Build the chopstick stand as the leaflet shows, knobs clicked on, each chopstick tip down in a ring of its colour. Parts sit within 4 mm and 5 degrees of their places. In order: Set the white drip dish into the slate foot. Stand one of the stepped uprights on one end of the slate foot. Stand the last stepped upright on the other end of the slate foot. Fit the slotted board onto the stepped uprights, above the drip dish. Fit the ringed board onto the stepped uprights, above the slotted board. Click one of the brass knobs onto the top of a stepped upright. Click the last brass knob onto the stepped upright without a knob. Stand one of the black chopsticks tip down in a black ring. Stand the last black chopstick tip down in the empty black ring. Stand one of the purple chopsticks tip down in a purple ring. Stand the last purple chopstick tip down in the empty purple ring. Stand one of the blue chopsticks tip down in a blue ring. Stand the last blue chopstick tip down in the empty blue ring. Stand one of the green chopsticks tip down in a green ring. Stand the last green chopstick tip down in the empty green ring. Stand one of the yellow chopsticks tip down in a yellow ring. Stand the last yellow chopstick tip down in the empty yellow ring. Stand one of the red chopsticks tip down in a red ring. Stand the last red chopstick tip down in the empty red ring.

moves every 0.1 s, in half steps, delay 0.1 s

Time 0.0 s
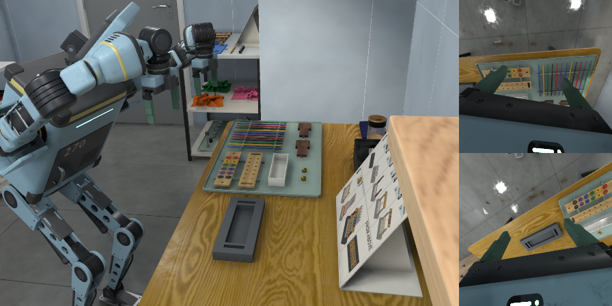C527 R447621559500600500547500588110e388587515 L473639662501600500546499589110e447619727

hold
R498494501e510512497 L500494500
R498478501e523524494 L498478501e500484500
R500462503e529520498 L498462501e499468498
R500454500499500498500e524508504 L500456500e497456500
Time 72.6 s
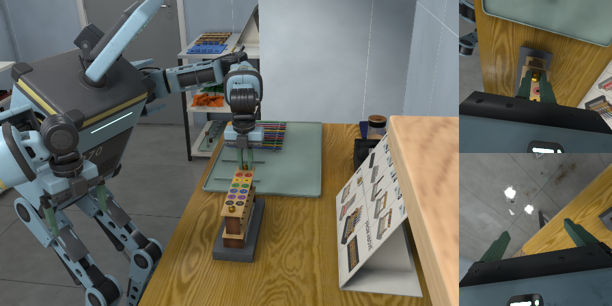C527 R408647465500600500571500570110e339612439 L505666553501600500598499481017e501609631

L500502500
L500506500500500500517
hold
hold
hold
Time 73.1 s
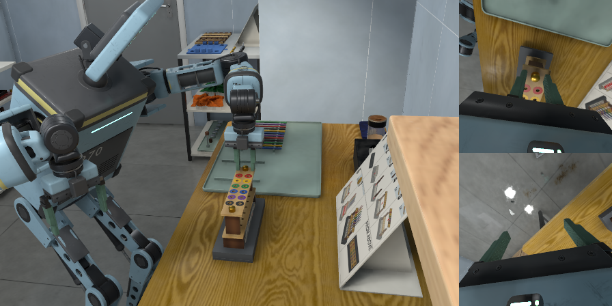C527 R408647465500600500571500570110e339612439 L505667553501600500598499481034e501609631

L500498500
L501484502
L502470506500496500500
L508472527500486500500
L518486552500476500496
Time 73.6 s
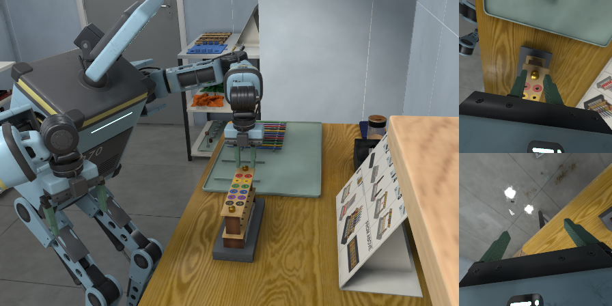C527 R408647465500600500571500570110e339612439 L506664554501600500598499482034e501608631

L527506568500468500500
L530520573500464500500e493508565
L529528574500462500500e490512567
L529528574500462500496e487514567
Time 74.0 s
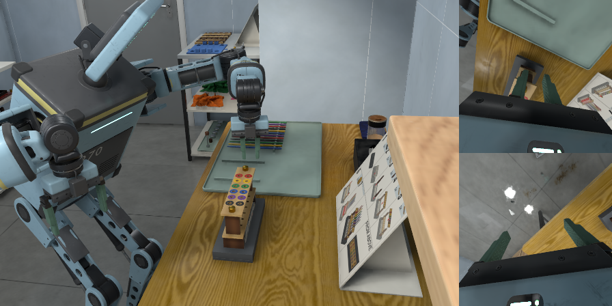C527 R409647465500600500571500570110e339612439 L511664567501600500600499505030e499609644

L527530576501462502500e484516567
L529528574500462500500
L529528574500462500500
L529528574500462500496
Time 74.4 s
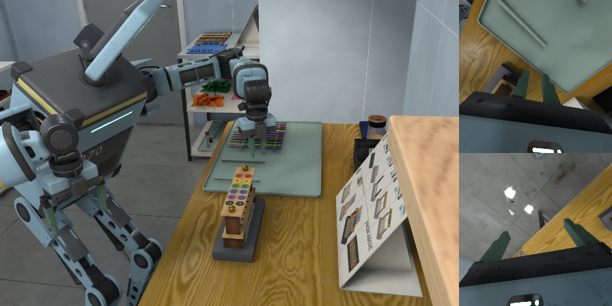C527 R408647465500600500571500570110e339612439 L517670584501600500594499533026e496612658

L530528576500462500500
L530528576500464500500
L530528576500464500500
L529528574500462500497e475508543
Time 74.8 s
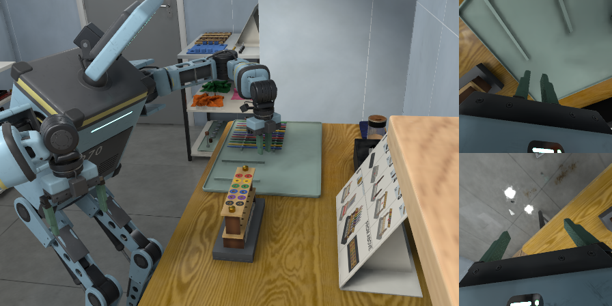C527 R408647465500600500571500570110e339612439 L523676600500600500582500558022e491616670

L530528573500462500500
L530526576500462500500
L529528574500462500500
L530528576500462500500
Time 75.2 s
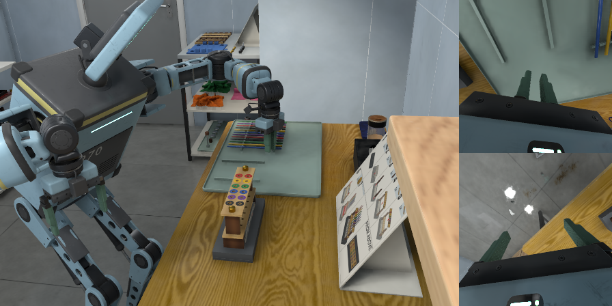C527 R408647465500600500571500570110e339612439 L530682616500600500562500578019e485619679

L529528574500462500500
L530526573502464499496
L528526570502466499500
L524524562500468500500
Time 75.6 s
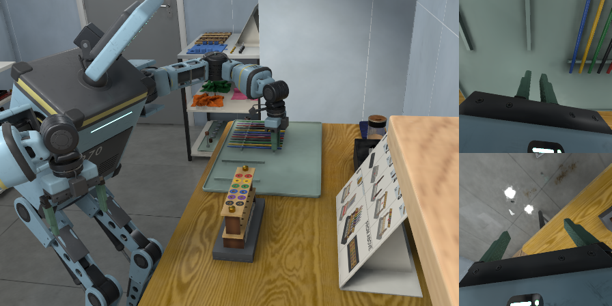C527 R408647465500600500571500570110e339612439 L536688633500600500538500593016e480621685

L519518546500476500500
L512510528500486500500
L507504515500492500500
hold
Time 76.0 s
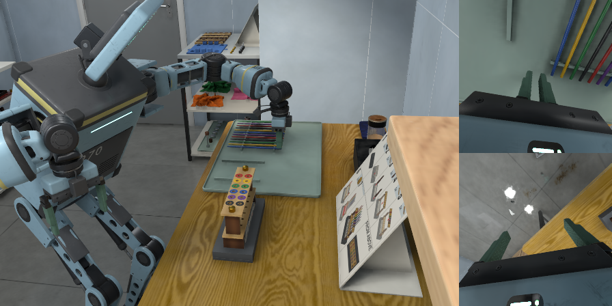C527 R408647465500600500571500570110e339612439 L540692643500600500521500598015e478622688

hold
hold
B498502500
B491508500
B482516500
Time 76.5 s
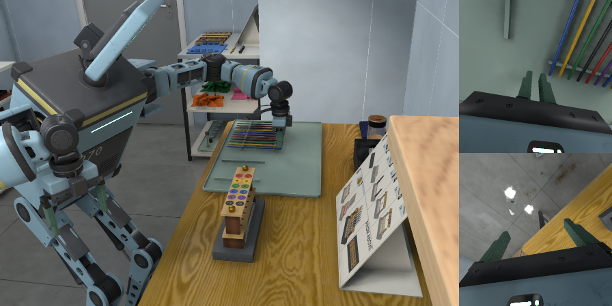C527 R408647465500600500571500570110e339612440 L540692644500600500519500598015e478622688

B475524500
B470529501
B469530501
B471528501
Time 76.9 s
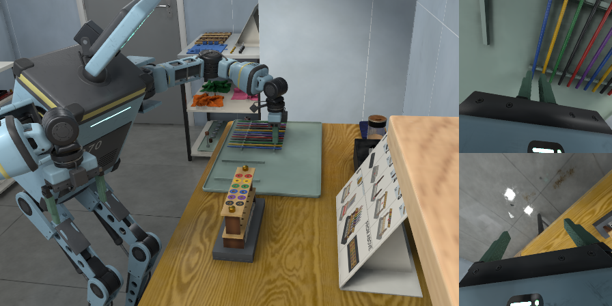C527 R405647478500600500571500570110e335612452 L536692658500600500519500598015e474622701

B476523500
B483516500
B492507500
hold
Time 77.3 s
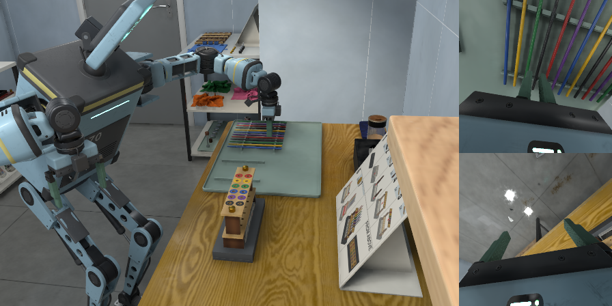C527 R401647492500600499571500570110e332612467 L533692672500600500519500598015e470622716

hold
hold
hold
hold
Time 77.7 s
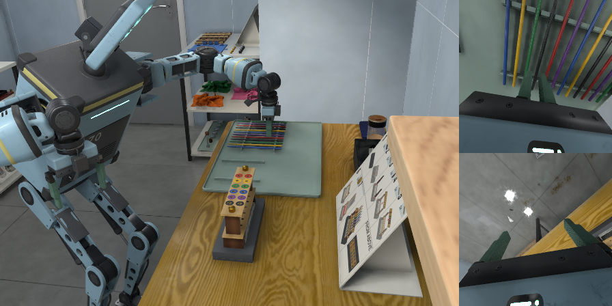C527 R401647492500600500571500570110e331612467 L532692672500600500519500598015e470622716

hold
hold
L501514502
L501526502
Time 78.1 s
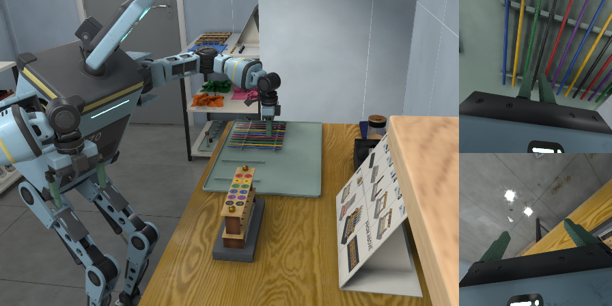C527 R401647493500600500571500570110e331612467 L532692672500600500519500598015e470622716

L503534500
L503532500502500499500
L500526500
L500516500
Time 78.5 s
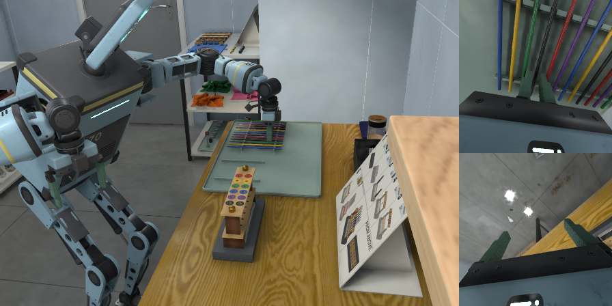C527 R401647493500600500571500570110e331612467 L533699673500600501519499598015e471624715

hold
hold
hold
L500500500500500500485
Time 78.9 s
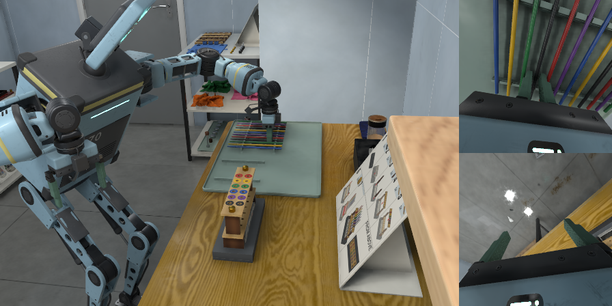C527 R401647493500600500571500570110e331612467 L533701673500600501519499598015e471624714

hold
hold
hold
L500492500
L500476500
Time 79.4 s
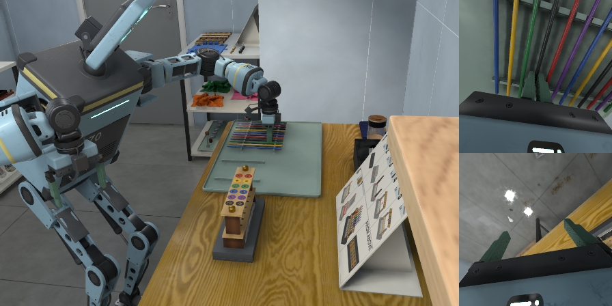C527 R401647493500600500571500570110e331612467 L533701673500600501519499598005e471624714

L498454491499500498500
L494432477498502494500
L492422455496502488500
L489424435495504484500
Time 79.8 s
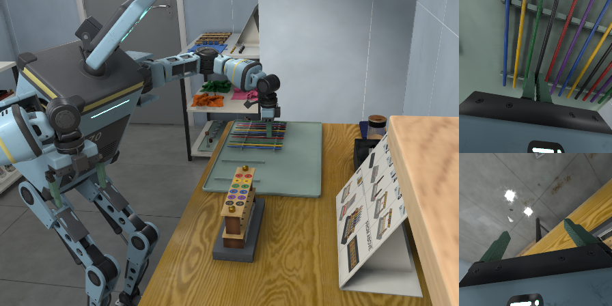C527 R401647493500600500571500570110e331612467 L532692670503600500519500598005e469623716

L486428422492504481500
L487432416491504479500
L485434414491504479500
Re501500502 L486434412491504479500e518480481
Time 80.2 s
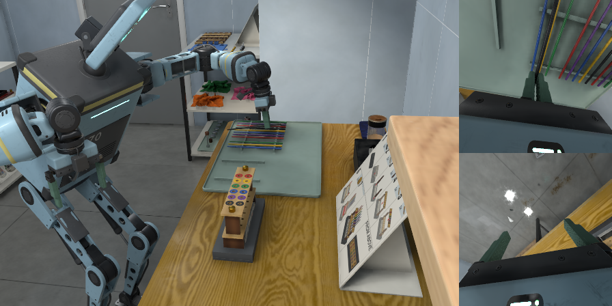C527 R401647493500600500571500570110e331612467 L530676654517598494522502598005e469620716

L486434412493504478500
L486434412491504476500
L486440409491504476500
L486444406491506476500
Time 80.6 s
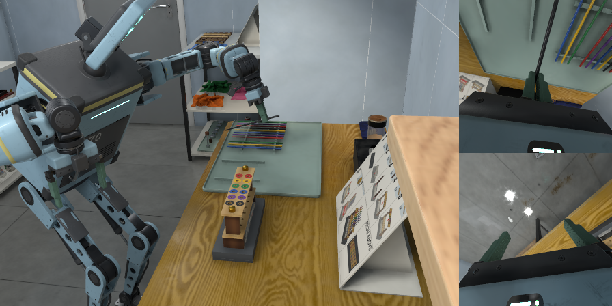C527 R401647493500600500571500570110e331612467 L527661635533594488525504597005e474617711

L484448403491506476500
L483450401490504475500e531474449
L483456398490504475500
L483460396489506473500
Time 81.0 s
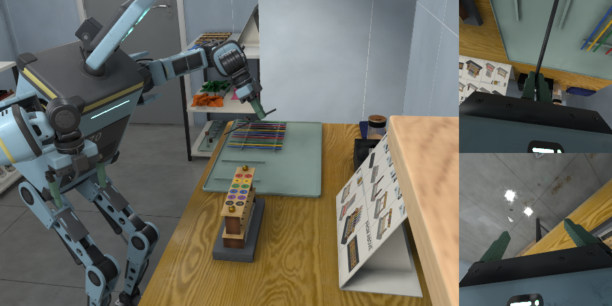C527 R401647493500600500571500570110e331612467 L523650614549585480529506595005e481612701

L483464396489506473500
L482466397489506473500e528480419
L482464394490506472500e525478416
L482464394490504472500e522482408
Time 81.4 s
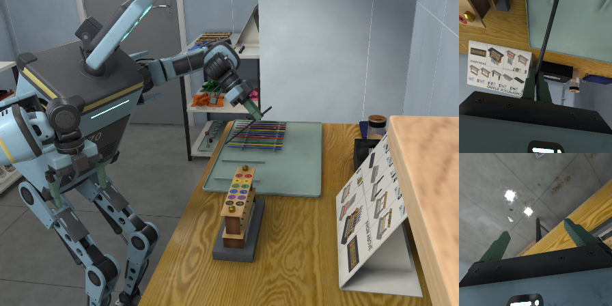C527 R401647493500600500571500570110e331612467 L520642594561574472534507594005e488608684

L482464397489504473500e515484403
L480464395489506473500e509484406
L480464395490506472500e504488402
L482464397490504472500e497488400
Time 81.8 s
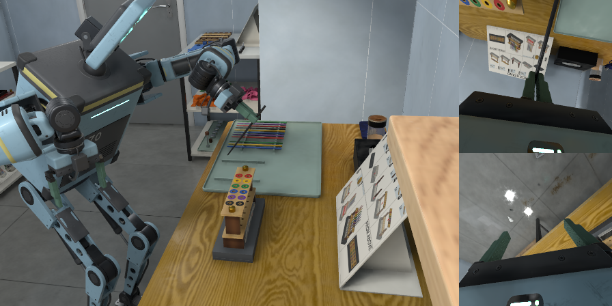C527 R401647493500600500571500570110e331612467 L515633568575555464540506592005e491604664

L480464395489504473500e492492404
L479466394489506473500e486494406
L479470394490506472500e481498405
L478472392489506470500e473498402
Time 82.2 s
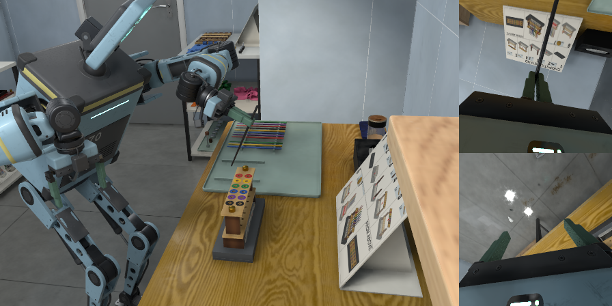C527 R401647493500600500571500570110e331612467 L511626545583537458544505590005e490602642

L478480392488506472500e468502405
L477488391489506473500e464514406
L479496399492506473500e460518412
L480502411491506476500e460522422
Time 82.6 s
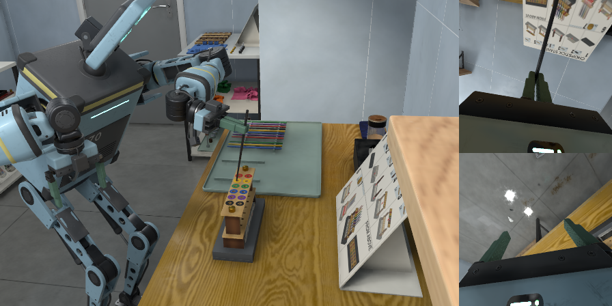C527 R401647493500600500571500570110e331612467 L506621522587515452548502588005e483603621

L485508433493504482500e468520444
L492516461497502490500
L499516486498502494500
L502508496
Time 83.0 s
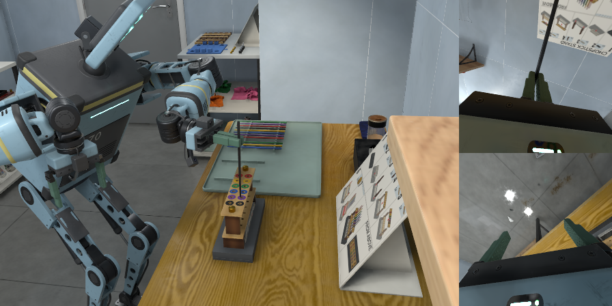C527 R401647493500600500571500570110e331611467 L502623507586501449551500586005e476607608

hold
L500500500
hold
hold
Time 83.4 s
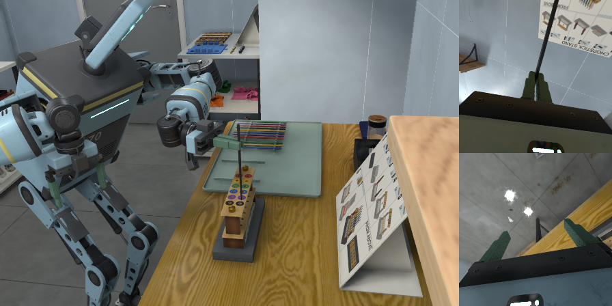C527 R401647493500600500571500570110e331611467 L502624506586500449551500586005e476608608

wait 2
L496502498
L492504496
L492508496
L499510498
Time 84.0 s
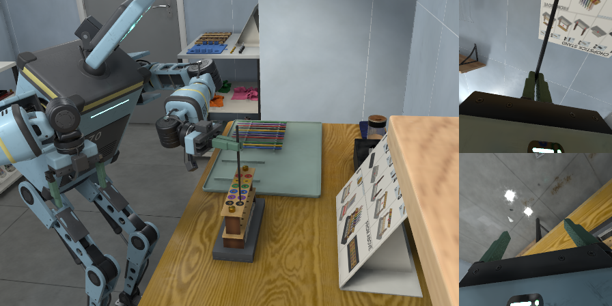C527 R401647493500600500571500570110e331611467 L501625506586500449551500586005e476608607

L500516500
L500524500
L500538500
L500548500e500524497
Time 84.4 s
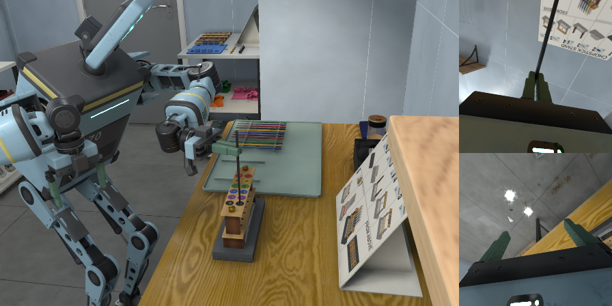C527 R401647493500600500571500570110e331611467 L501629506586500449551500586005e476611607

L500552500e498522494
L500554500
L503550500
L503546500
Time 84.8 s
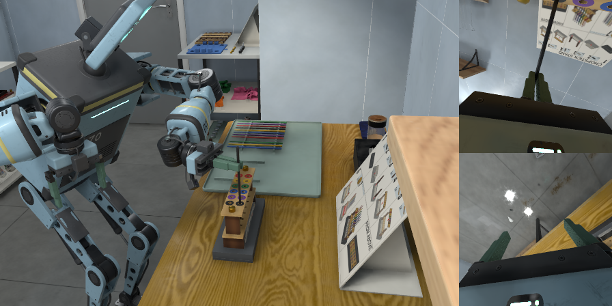C527 R401647493500600500571500570110e331612467 L501640506586500449551500586005e475616605

L500550500
L500556500e494528492
L500556500
L500550500
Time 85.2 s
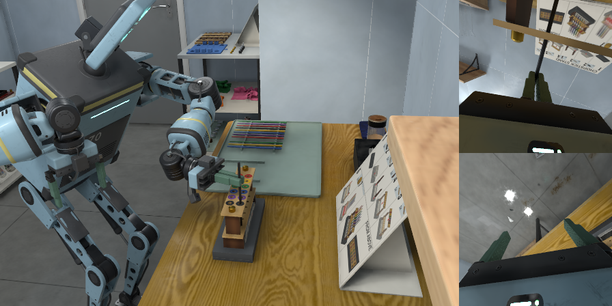C527 R401647493500600500571500570110e331612467 L501651506586500449551500586005e475623604

L501540502
L501526502
L500514500
hold
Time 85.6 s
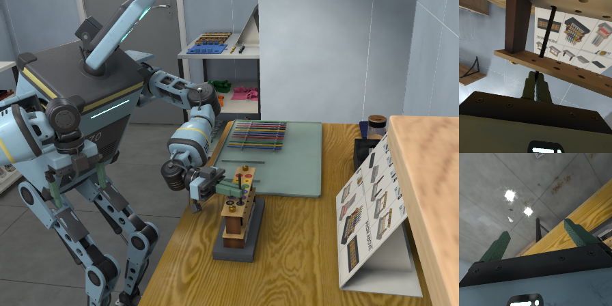C527 R401647493500600500571500570110e331612467 L501659506586500449551500586005e474629604

hold
L500500500500500500512
hold
hold
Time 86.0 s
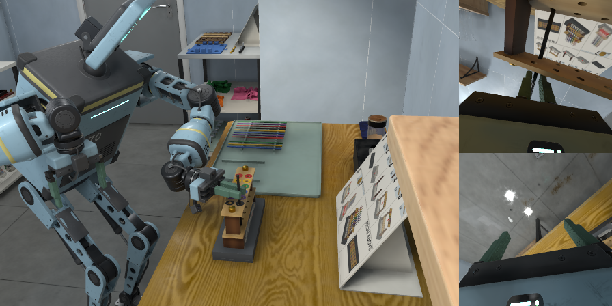C527 R401647493500600500571500570110e331612467 L501659506586500449551500586017e473629603

hold
L498500501
L486500508
L473498521e505490503
L469496545503498507500
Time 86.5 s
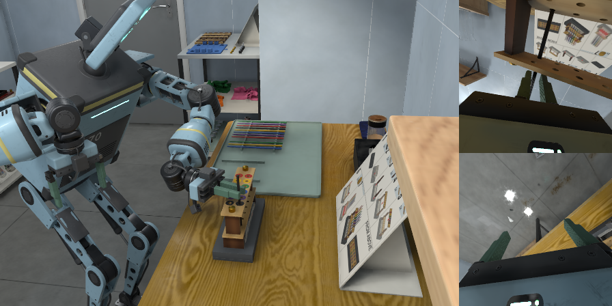C527 R401647493500600500571500570110e331612467 L500659507586500449551500586017e474629604

L476494573507498515500
L497492592509496521500e549470568
L517490604511494527500e553464586
L526486607512494531500e551466600
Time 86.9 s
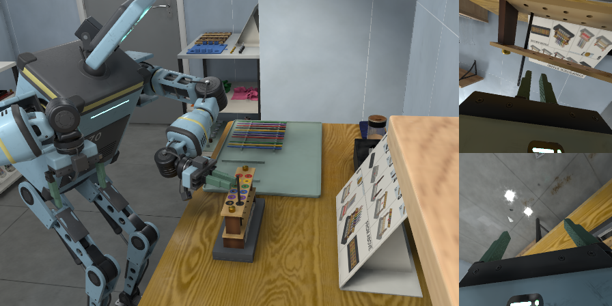C527 R401647493500600500571500570110e331612467 L495658521586510450550501586017e481624613

L528486608512494531500e543468602
L528488608512492531500e536472607
L528490608512492531500e529476610
L528494608512494531500e519478610
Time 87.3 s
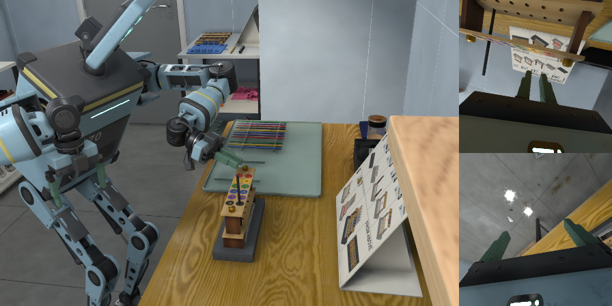C527 R401647493500600500571500570110e331612467 L500655541584531455546504589017e490617635

L526496607512494531500e511476614
L526502610513494533500e502480611
L525510611513494533500e496488616
L525520608512494531500e489500611
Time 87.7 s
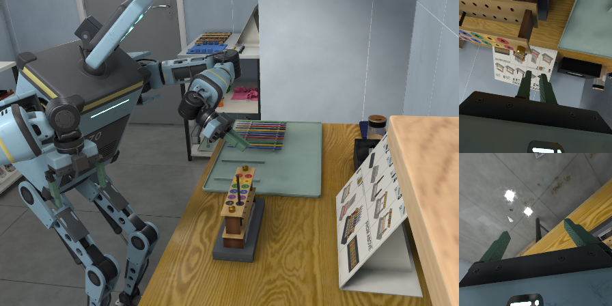C527 R401647493500600500571500570110e331611467 L507654567574556464540506591017e493612660

L525522608511494532500e481504607
L524528607512494531500e476508601
L522530605510494528500e472508594
L522534605511494527500e467510590
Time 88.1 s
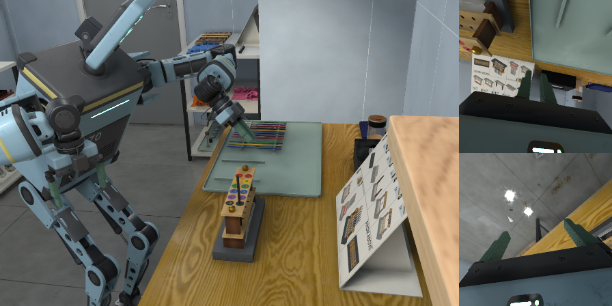C527 R401647493500600500571500570110e331612467 L512659591561575472535507594017e489613683

L522530605510494525500e462512584
L525530605509496524500e458514579
L525530605507496522500e456514573
L524530604508496519500e456514566
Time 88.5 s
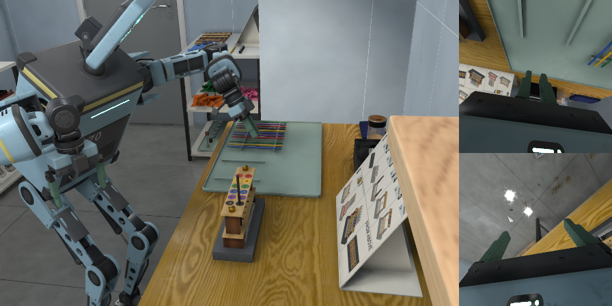C527 R401647493500600500571500570110e331612467 L518666614546586480530506595017e481616702

L524530604508496517500e455514559
L524530604507496518500
L526528602505496516500
L526528602507496515500
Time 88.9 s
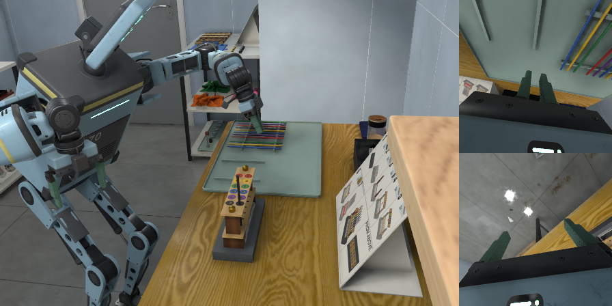C527 R401647493500600500571500570110e331612467 L522672634536592486527505596017e471619715

L524530604508498517500
L524530604507498518500
L526530602505496516497
L526530602507496515500
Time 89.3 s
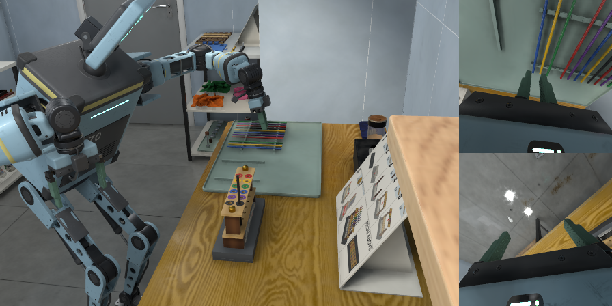C527 R401647493500600500571500570110e331612467 L527678657524597491524503597017e463621722

L526534602507496515500
L524536601507496515500
L524536601507498515500
L524534594506498513500
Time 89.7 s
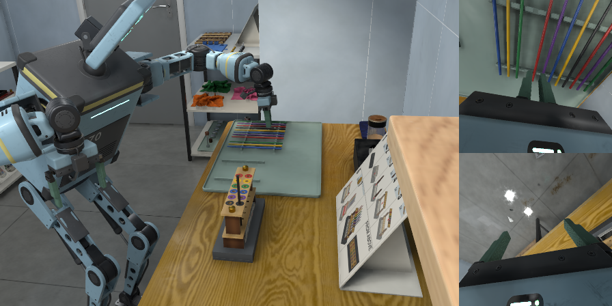C527 R401647493500600500571500570110e331612467 L533685679513599496521502598014e461622723

L522532582504496512500
L516526562505498509500
L510516541505500506500
L505508522
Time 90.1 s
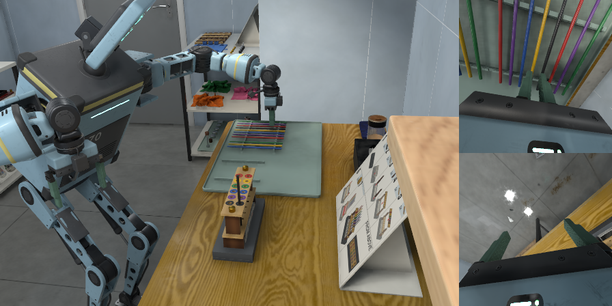C527 R401647493500600500571500570110e331612467 L538693699502600500519500598014e464623721

hold
hold
L500498497500498500500
hold
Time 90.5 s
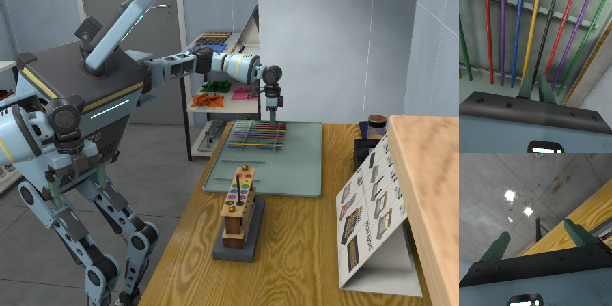C527 R401647493500600500571500570110e331612467 L538694702500600501519499598014e464623721

L500500500
L500502500
L500512500
L500522500
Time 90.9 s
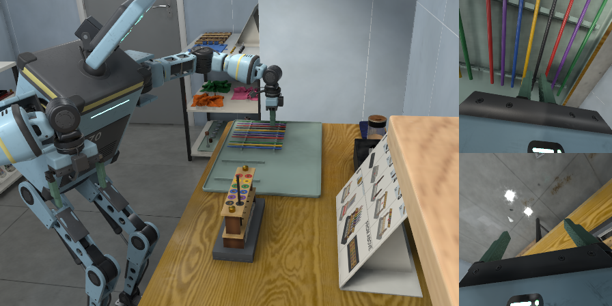C527 R401647493500600500571500570110e331612467 L538694702500600501519499598014e464623721

L498528501
L500526500
L500520500
L500512500
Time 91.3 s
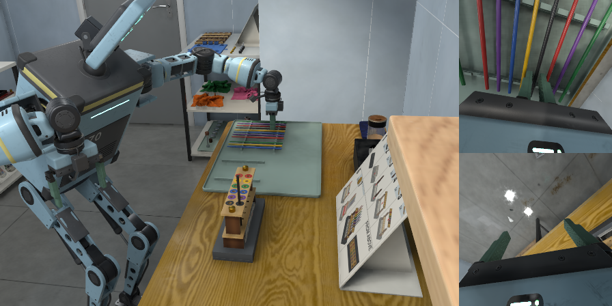C527 R401647493500600500571500570110e331612467 L538700702500600501519499598014e465624720

L498506501
hold
hold
hold
L501500502500500500485
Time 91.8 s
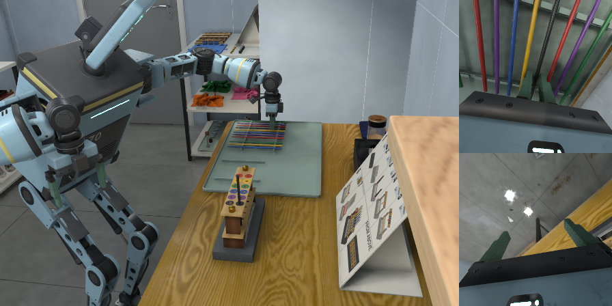C527 R401647493500600500571500570110e331612467 L538701702500600501519499598014e465625720

hold
hold
hold
L500492500
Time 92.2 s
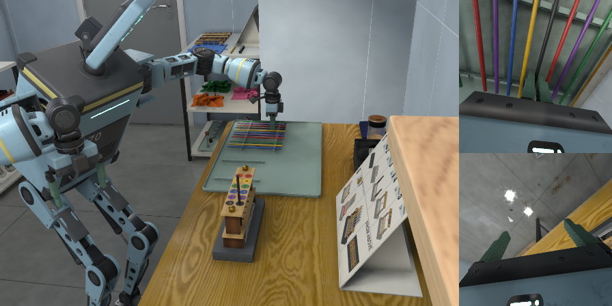C527 R401647493500600500571500570110e331612467 L538701702500600501519499598005e465625720

L499476498
L496456488
L492438468498502497500
L487436442498502494500
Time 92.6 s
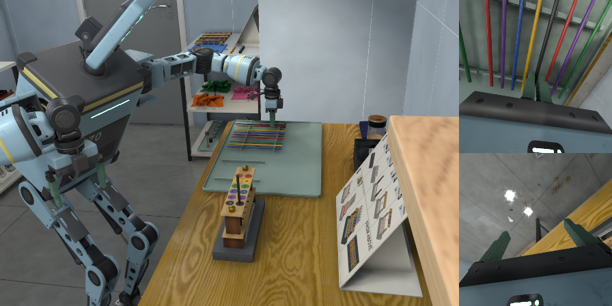C527 R401647493500600500571500570110e331612467 L538694701501600501519499598005e464624721

L479446419498502491500
L475458405497502490500
L476462399495502491500
L477464398495502491500
